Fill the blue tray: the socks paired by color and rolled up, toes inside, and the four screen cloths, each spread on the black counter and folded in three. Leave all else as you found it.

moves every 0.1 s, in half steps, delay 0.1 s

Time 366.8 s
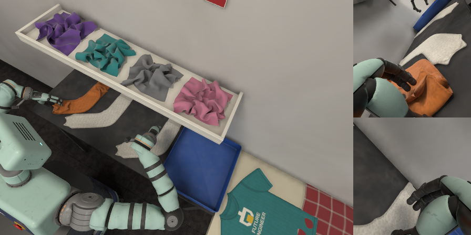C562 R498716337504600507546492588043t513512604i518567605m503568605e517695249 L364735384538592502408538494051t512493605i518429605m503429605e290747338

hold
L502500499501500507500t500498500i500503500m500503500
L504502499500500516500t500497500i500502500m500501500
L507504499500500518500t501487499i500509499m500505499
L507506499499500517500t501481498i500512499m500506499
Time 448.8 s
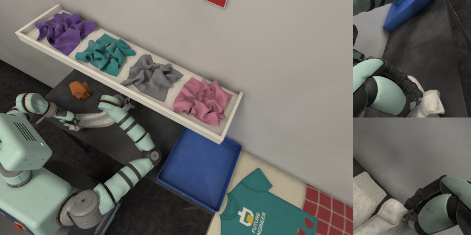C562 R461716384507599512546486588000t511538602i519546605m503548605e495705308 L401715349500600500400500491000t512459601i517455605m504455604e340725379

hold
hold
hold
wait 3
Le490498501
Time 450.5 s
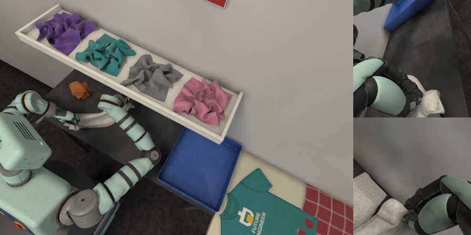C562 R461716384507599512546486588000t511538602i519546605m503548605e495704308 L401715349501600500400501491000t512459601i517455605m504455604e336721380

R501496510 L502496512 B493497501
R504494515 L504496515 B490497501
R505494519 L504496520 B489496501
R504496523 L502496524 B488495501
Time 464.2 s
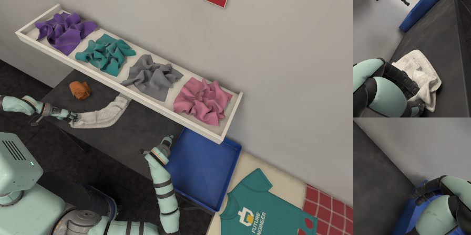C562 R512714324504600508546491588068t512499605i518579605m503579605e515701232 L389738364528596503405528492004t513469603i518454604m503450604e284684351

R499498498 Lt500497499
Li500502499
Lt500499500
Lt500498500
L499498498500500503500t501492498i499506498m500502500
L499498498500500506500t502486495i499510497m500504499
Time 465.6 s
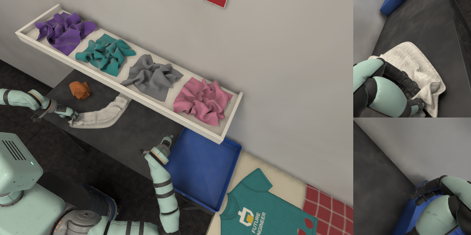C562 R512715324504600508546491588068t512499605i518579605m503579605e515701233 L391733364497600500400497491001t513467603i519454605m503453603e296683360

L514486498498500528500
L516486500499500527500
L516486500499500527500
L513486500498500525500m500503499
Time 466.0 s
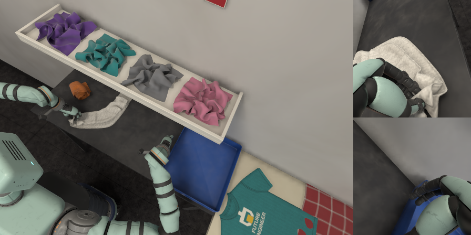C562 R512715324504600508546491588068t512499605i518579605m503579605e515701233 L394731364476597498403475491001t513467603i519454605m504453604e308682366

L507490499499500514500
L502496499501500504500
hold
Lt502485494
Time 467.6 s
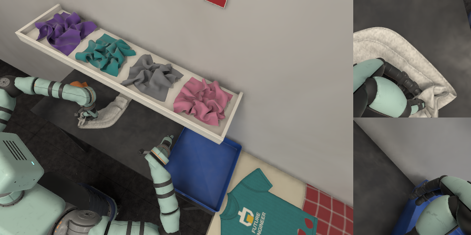C562 R512715324504600508546491588068t512499605i518579605m503579605e515701232 L407733366429571494430429493000t513468603i518455605m504455604e349676370

L507512499500500503500m500503499
hold
hold
hold
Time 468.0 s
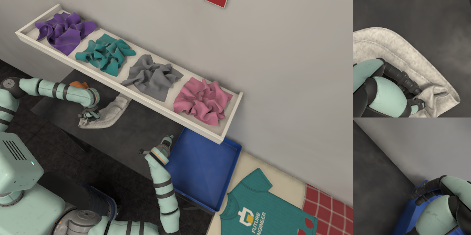C562 R512715324504600508546491588068t512499605i518579605m503579605e515701232 L409735366428569493431428494000t513468603i518455605m504454604e351677369

hold
L499498498
Lt502484494
L497498500500500497500t502488496i499508497m500502499
L497496500501500492500t501497499i499500499m500498500
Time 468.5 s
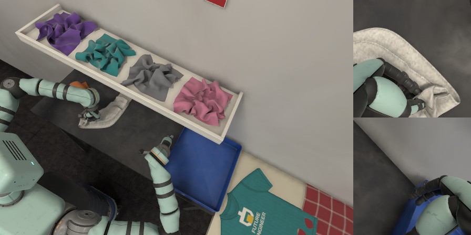C562 R512715324504600508546491588068t512499605i518579605m503579605e515701232 L409735366429570494430429494000t513468604i518455605m504454604e351677370

L496496498501500492500t500504500i499495500m500495501
L496496498501500492500t500505501i499494500m500495501
L502496499501500486500t500505501i500495501m500496501
L506498500501500483500
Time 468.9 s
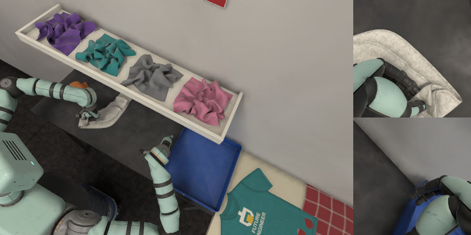C562 R512715324504600508546491588068t512499605i518579605m503579605e515701232 L409735365435576494425435493009t512472604i517450605m504450605e347678370

L508496501501500483500
L508496501502500480500
L510496499502500480500i500501500
L510498499501500483500
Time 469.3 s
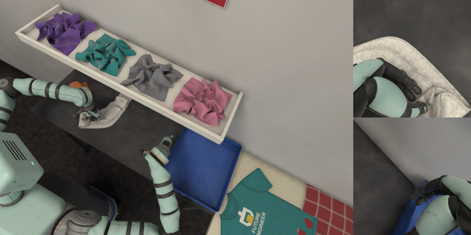C562 R512715324504600508546491588068t512499605i518579605m503579605e515701232 L412735366445583495417445492012t512473604i518448606m504449605e344680371

L511498501500500484500
L513496500501500486500
L513496500503500487500
L514496501503500487500
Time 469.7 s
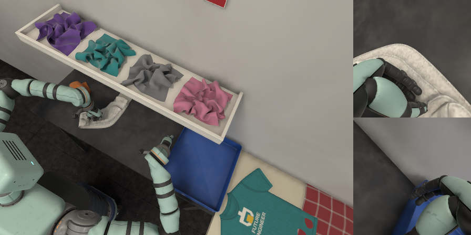C562 R512715324504600508546491588068t512499605i518579605m503579605e515701232 L416735366455589496411455492011t513473604i518449606m504449605e341683371

L514496501500500487500
L511494501500500487500t500502500i500497500m500498500
L502478499503500479500t500504500i500495500m500496500
L492460496504500471500t500502500i500497500m500498500
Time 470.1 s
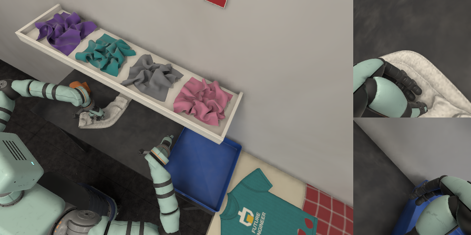C562 R512715324504600508546491588068t512499605i518579605m503579605e515701232 L419734367464593497407463492013t512474604i518448606m504448605e340684372

L486452499501500467500t500507500i500494500m500493500
L483456499501500467500t500502500i500498500m500498500
L475472498503500469500t500507500i500493500m500493500
L466486497501500470500t500501500i500499500m500499500
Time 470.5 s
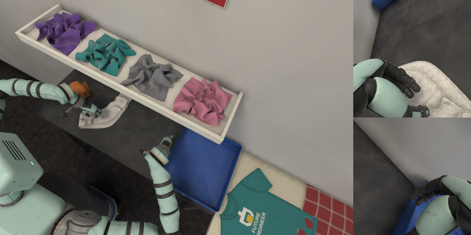C562 R512715324504600508546491588068t512499605i518579605m503579605e515701232 L417725366487599499401487491023t512478605i518443606m504443605e328685371

L462492495501500470500t500507500i500494500m500494500
L459494495501500470500t500501500i500499500m500499500
L459494495501500470500t500507500i500494500m500494500
L463494497502500472500t500509500i500491500m500491500
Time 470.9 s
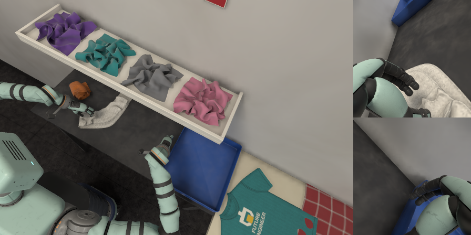C562 R512715324504600508546491588068t512499605i518579605m503579605e515701232 L409724366510599501401510491032t512483605i518439606m503439605e311688367

L476496497501500483500
hold
hold
hold
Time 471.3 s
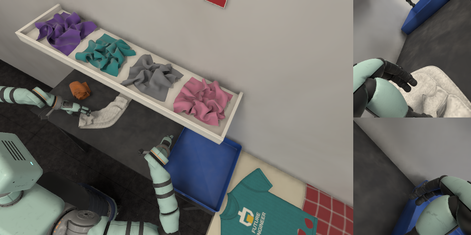C562 R512715324504600508546491588068t512499605i518579605m503579605e515701232 L406724365521598502403521491049t512491605i518430606m503430605e301690363

L484512500501500492500t501502500i500498500m500498500
L472528500501500483500
L476534499501500486500t500505500i500496500m500496500
L489534499t500503500i500498500m500498500
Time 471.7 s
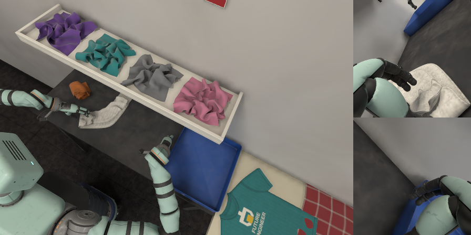C562 R512714324504600508546491588068t512499605i518579605m503579605e515701232 L402729366529596503405529491053t513493605i518428606m503428605e294692359

L497534497500500497500i500498500m500498500
L500532497t500497500i500501500m500503500
L502520499501500504500t500498500i500500499m500501500
L504508499501500510500t500495500i500502500m500502500
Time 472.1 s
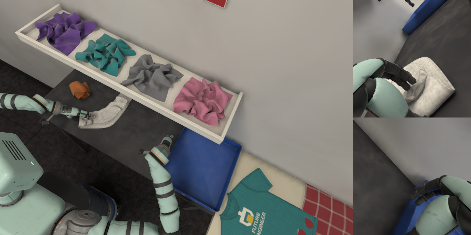C562 R512715324504600508546491588068t512499605i518579605m503579605e515701233 L402736366529596503405529491054t513494605i518427606m503427605e294696359

L507502499499500511500i500503500m500504500
L507502499499500511500t500496500i500505500m500505500
L506502498500500500500t500496500m500505500
L504500499501500489500t500493500i500506500m500505500
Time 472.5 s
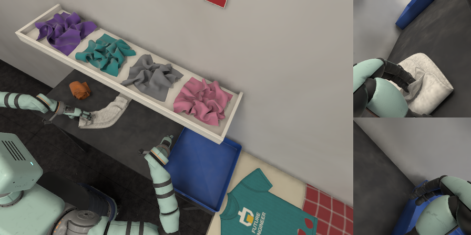C562 R512715324504600508546491588068t512499605i518579605m503579605e515701233 L404736366523597502403523491047t512491605i518431605m503432605e298696361

L503500500501500486500t500490500i500505500m500505500
L504502499503500485500t500489500i500507500m500507500
L504502499501500483500t500491500
L504500499500500484500t500495500i500507500m500505500
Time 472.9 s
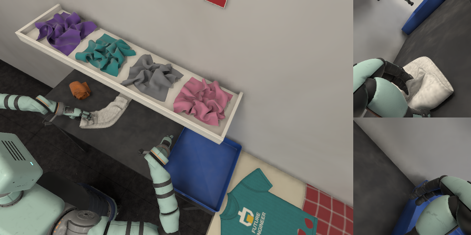C562 R512715324504600508546491588068t512499605i518579605m503579605e515701233 L405737366533594503406533492029t512481604i518438605m503439605e295699360

Lt500497500m500505500
L503498500t500497500i500505500m500505500
Lt500497500i500505500m500505500
L503496497501500502500t500496500i500505500m500505500
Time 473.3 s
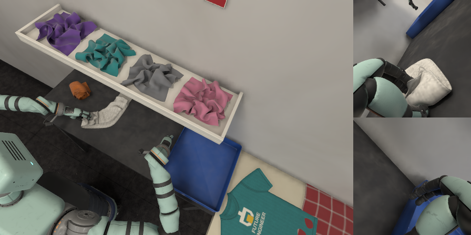C562 R512715324504600508546491588068t512499605i518579605m503579605e515701233 L406737366536593503407536491020t513477605i518444605m504444605e295700359

Lt500496500i500505500m500505500
L502496499500500503500t500496500i500506500m500506500
L502494499t500495500i500506500m500506500
Lt500495500i500506500m500506500
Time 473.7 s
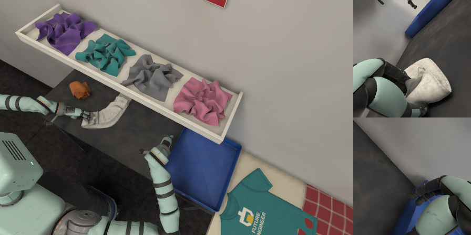C562 R512715324504600508546491588068t512499605i518579605m503579605e515701233 L406736366535594503407535491012t513474605i518449606m503450606e296700360

Lt500495500i500506500m500506500
Lt500494500i500507500m500506500
Lt500493499i500508498m500507499
Lt500496499i500509498m500508499
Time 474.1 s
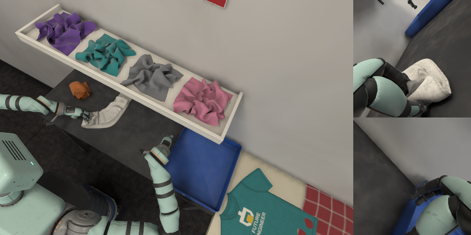C562 R512715324504600508546491588068t512499605i518579605m503579605e515701232 L406736366535594503407535491005t513472606i518453607m503455607e296700360

Lt500491498i499507498m500505498
Lt501487496i499507497m500505497
hold
hold
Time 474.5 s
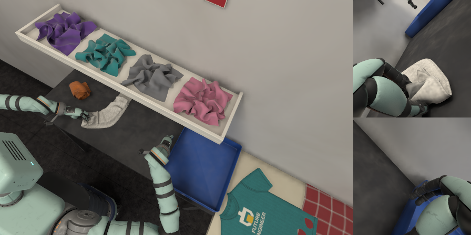C562 R512715324504600508546491588068t512499605i518579605m503579605e515701232 L406736366534594503407535491003t513472606i518456606m503457606e296700360

Lm501504498
Lt500488497
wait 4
L502490499499500514500t501487496i499509497m500505497
L504484499498500528500t501486496
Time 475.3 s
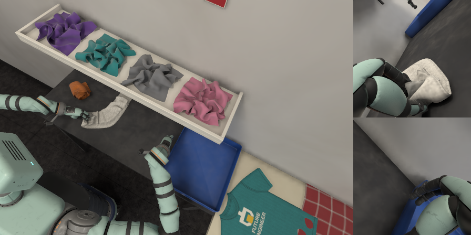C562 R512715324504600508546491588068t512499605i518579605m503579605e515701232 L406736366533594503406533491003t513472606i519456606m503456607e296700360

L506480498497500531500m501506497
L506480498497500531500i498509497
L504482499499500533500t500485496
L506486500499500533500
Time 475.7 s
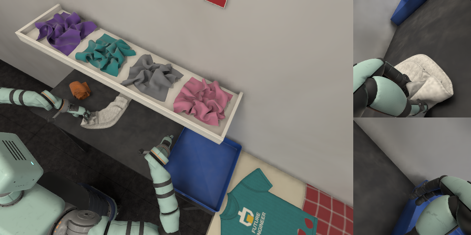C562 R512715324504600508546491588068t512499605i518579605m503579605e515701233 L407733366510600501401510491003t513472606i519456606m504457606e305694365

L507488499497500531500
L507488499496500532500
L507488499497500534500
L507488499499500533500t501484495
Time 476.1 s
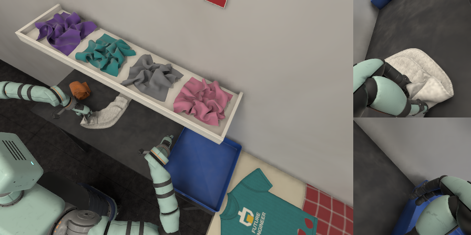C562 R512715324504600508546491588068t512499605i518579605m503579605e515701232 L408731366485599498402485491003t513473606i518457606m504457606e317688369

L507490499497500531500
L507490499497500531500
L509492498499500533500
L510496499499500533500
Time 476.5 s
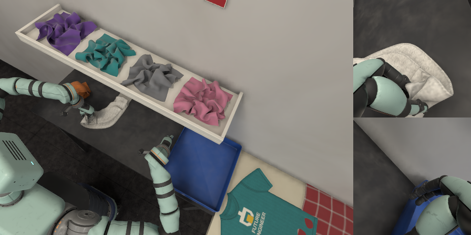C562 R512715324504600508546491588068t512499605i518579605m503579605e515701232 L409729366458591496410458492003t513473606i518457606m504457606e333681371

L510498499499500533500i499508497
L510496499497500534500
L510496499497500534500
L510498499499500533500
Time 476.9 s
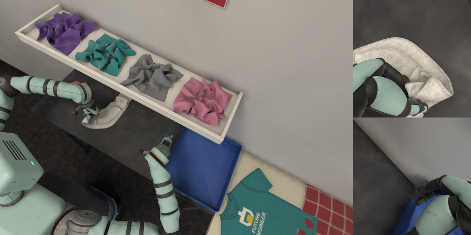C562 R512715324504600508546491588068t512499605i518579605m503579605e515701232 L411729366436577494423436493003t513473606i519458606m504458606e348676370

L507498499499500533500i498508497
L507498499497500531500
L504498499498500520500
hold
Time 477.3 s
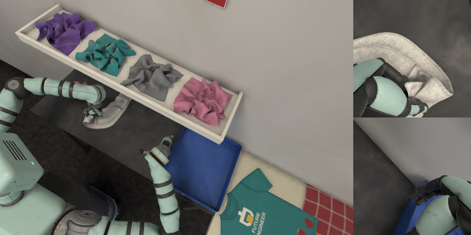C562 R512715324504600508546491588068t512499605i518579605m503579605e515701232 L413728366422562492438422494003t513473606i518458605m504458606e359673367

hold
hold
hold
hold
L507500499501500502500
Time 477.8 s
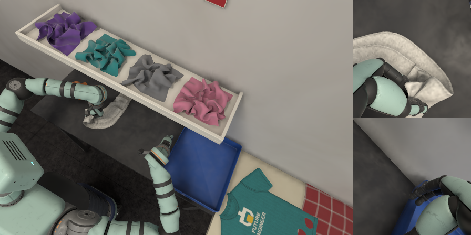C562 R512715324504600508546491588068t512499605i518579605m503579605e515701232 L413728366421561492439421494003t513473606i518458605m504458606e360673366

L514504501500500503500
L517506501501500504500
L516506500501502504500
L513504500500502500500
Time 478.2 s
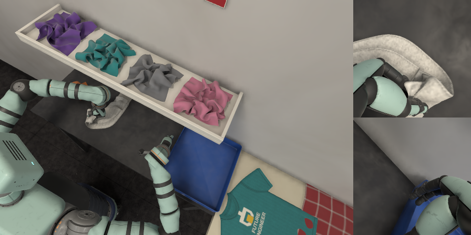C562 R512715324504600508546491588068t512499605i518579605m503579605e515701232 L416730367420559493441419494003t513473606i518458605m504458606e366674364

L510506499500500494500
L507506499501500492500
L507506499499500493500
L507506499500500494500
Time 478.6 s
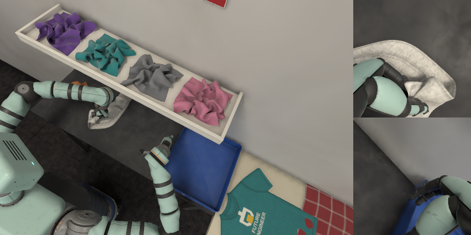C562 R512715324504600508546491588068t512499605i518579605m503579605e515701232 L419732367421561493439421494003t513473606i518458605m504458606e366676364

L507506499502500493500
L503502500
hold
hold
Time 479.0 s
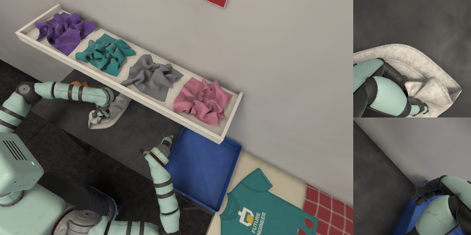C562 R512715324504600508546491588068t512499605i518579605m503579605e515701232 L421733367424564493436423494003t513473606i518458605m504458606e367677365

hold
hold
L496498498
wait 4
Lt501486496i499505498m500502498
Lt500492497i500498499m499497499
Lt500496498i500493500m499494499
Lt500497499i500491501m500494500
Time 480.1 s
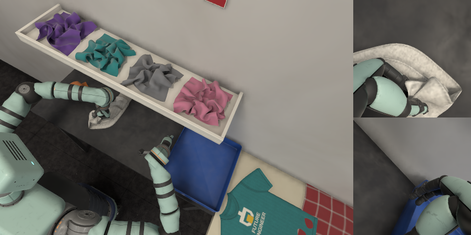C562 R512715324504600508546491588068t512499605i518579605m503579605e515701232 L421733367424564493436423494004t512473606i518456606m503456605e366678365

Lt500498499i500494499m500495500
Lt500499499i499496499m500496500
Lt500503499i500497499m500496500
Li500498500
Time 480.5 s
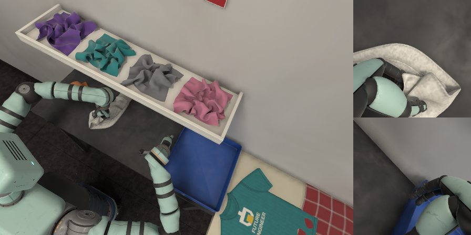C562 R512715324504600508546491588068t512499605i518579605m503579605e515701232 L421733367424564493436423494010t513471604i518448605m503449605e366678365

hold
Lt500502500
L503496500500500497500
L511496501499500493500t500501500i500499500m500499500
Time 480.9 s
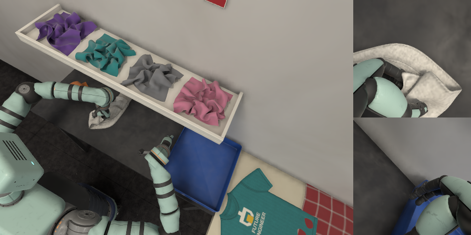C562 R512715324504600508546491588068t512499605i518579605m503579605e515701232 L421733367424565493435424494014t513474604i518447605m503447605e367678365

L514496501501500492500
L514496501502500490500t500501500m500499500
L514494498501500489500i500499500m500499500
L513494500501500489500t500503500i500497500m500497500
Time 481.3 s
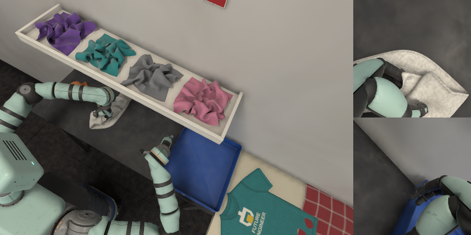C562 R512715324504600508546491588068t512499605i518579605m503579605e515701232 L425733368429570494430429494016t512475604i518446605m503446605e367679365

L506486500501500483500
L497476500502500475500t500503500
L492472499502500472500t500504500i500497500m500497500
L490472498502500472500
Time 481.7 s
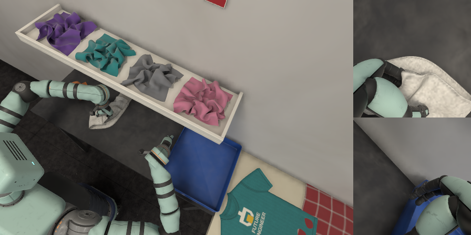C562 R512715324504600508546491588068t512499605i518579605m503579605e515701232 L426730368440579495421439493021t512478604i518444605m503444605e362678367

L493472498503500469500t500505500i500495500m500495500
L493472498503500469500t500502500i500498500m500498500
L492472499502500472500t500505500i500495500m500495500
L492474499502500472500t500502500i500498500m500498500
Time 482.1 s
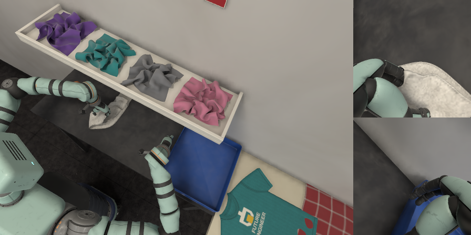C562 R512715324504600508546491588068t512499605i518579605m503579605e515701232 L426724368462592497408461491030t512482604i518439605m503439605e348679370

L486484499501500470500t501506500i500494500m500495500
L477492498501500470500t501502500i500498500m500498500
L475496498501500470500t500506500i500494500m500494500
L476498497501500470500t500502500i500499500m500498500
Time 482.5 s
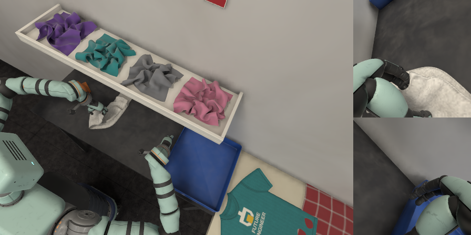C562 R512715324504600508546491588068t512499605i518579605m503579605e515701232 L424723368481598499402481491038t513486604i518435605m503435605e338682372

L476498497502500472500t500506500i500494500m500494500
L476498497502500472500t500502500i500499500m500499500
L476498497501500470500t500506500i500494500m500494500
L476498497501500473500
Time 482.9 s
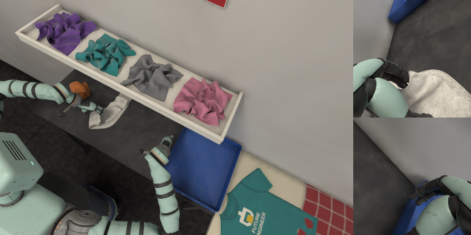C562 R512715324504600508546491588068t512499605i518579605m503579605e515701232 L420723367503600501400503491046t513490604i518431605m503431605e324688371

L483498499501500483500
hold
L499498498499500498500
hold
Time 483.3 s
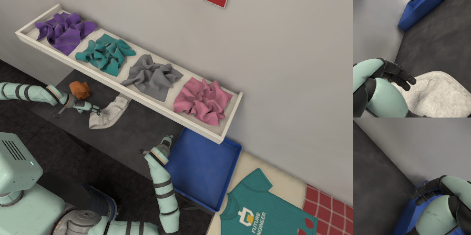C562 R512715324504600508546491588068t512499605i518579605m503579605e515701232 L417723367514599502401514491054t512494604i518427605m503427605e315691369

hold
hold
L496500498500500497500i500501500m500501500
L487516497501500486500t500502500i500498500m500498500
L477532498502500477500m500499500
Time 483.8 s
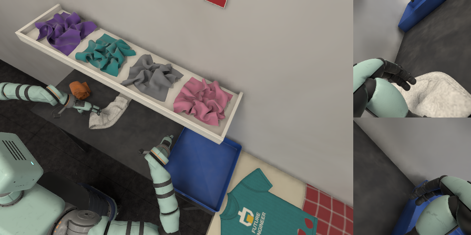C562 R512715324504600508546491588068t512499605i518579605m503579605e515701232 L417723367516599502402516491054t512494604i518427605m503427605e312693368

L480536498501500483500
L493536498501500492500i499500500
L500538497
L502536499t500497500i500503500m500503500
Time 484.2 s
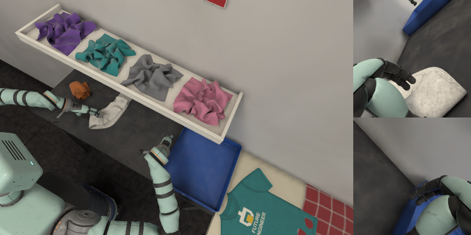C562 R512714324504600508546491588068t512499605i518579605m503579605e515701232 L415732367527596502404527491057t512496604i518426605m503426605e307700366

L502520499500500503500t500494500m500501499
L503506497499500508500t500496500m500502500
L504502499500500513500
L504502499500500513500t500495500i500504500m500503500
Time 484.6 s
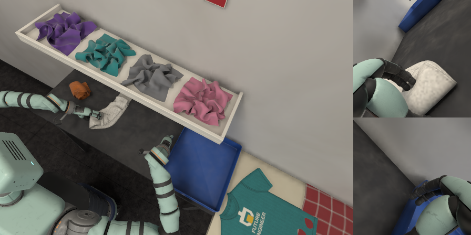C562 R512715324504600508546491588068t512499605i518579605m503579605e515701232 L415736367524597502403524491051t513492604i518428605m503428605e309702366

L504500499498500504500t500496500i500505500m500505500
L504498499499500496500t500495500i500505500m500505500
L503498500501500492500t500496500i500505500m500505500
L502498499502500490500t500496500i500505500m500505500
